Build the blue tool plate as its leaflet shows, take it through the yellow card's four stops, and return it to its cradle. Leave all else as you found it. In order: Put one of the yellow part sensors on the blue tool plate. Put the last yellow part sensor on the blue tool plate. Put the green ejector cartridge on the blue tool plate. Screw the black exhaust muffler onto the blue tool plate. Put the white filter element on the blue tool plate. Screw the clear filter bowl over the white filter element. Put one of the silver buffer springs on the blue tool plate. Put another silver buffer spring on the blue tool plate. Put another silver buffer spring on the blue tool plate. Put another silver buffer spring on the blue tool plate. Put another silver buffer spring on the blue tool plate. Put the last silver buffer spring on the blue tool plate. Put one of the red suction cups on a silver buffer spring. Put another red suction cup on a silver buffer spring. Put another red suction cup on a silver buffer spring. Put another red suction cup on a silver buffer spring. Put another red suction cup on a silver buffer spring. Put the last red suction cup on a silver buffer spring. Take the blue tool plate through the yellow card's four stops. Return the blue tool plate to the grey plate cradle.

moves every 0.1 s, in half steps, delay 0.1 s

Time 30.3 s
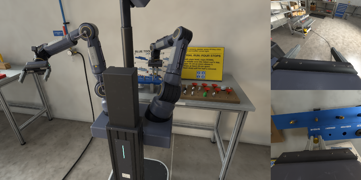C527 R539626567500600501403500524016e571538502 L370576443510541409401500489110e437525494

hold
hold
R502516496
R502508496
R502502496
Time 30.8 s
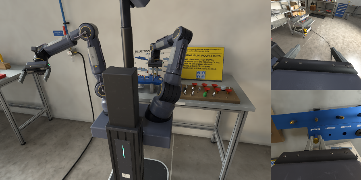C527 R539626567500600501403500524016e571538501 L370576443510541409401500489110e437525494

R502498496
hold
R502496496
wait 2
R502496496498500501510
hold
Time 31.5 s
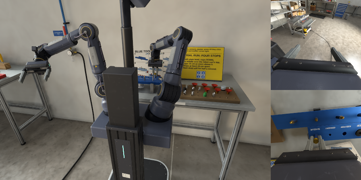C527 R539626567500600501403500524016e571538501 L370576443510541409401500489110e437525494

hold
hold
R502498499
hold
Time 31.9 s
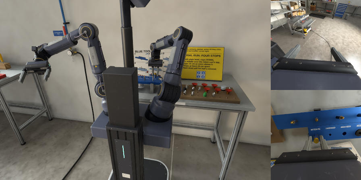C527 R539625567500600500403500525026e571538501 L370576443510541409401500489110e437525494

R499496498
R500486497
R500476497
R502468499
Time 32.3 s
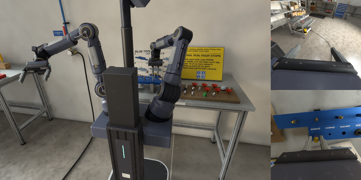C527 R539624567500600500403500524026e571538501 L370576443510541409401500489110e437525494

R512466490500500500508
R537472475
R562482460
R582492449
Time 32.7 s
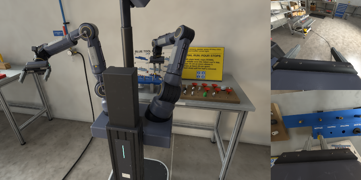C527 R544618564500600500403500524033e572536496 L370576443510541409401500489110e437525494

R591498444
R593500443
R590504442
R588512444
